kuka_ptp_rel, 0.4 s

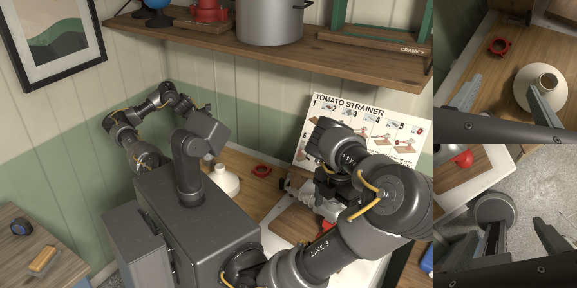R joints 159 31 -114 127 -64 54 -173, 341 -201 390, 0 0 -100, 1 -100 0, 85. L joints 134 96 -112 113 -74 18 -126, 434 507 216, 49 -40 -77, -81 -54 -23, 70. Torso joints 729. Base. Camera -235 -622 1076, 42 71 -56, 84 -54 -6

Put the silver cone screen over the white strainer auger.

R: PTP_REL {A1 -0.06, A2 -0.05, A3 0.02, A4 0.01, A5 0.04, A6 -0.05, A7 0.06}
L: PTP_REL {A1 -5.35, A2 -0.96, A3 2.85, A4 -25.36, A5 -6.68, A6 11.24, A7 -21.06}
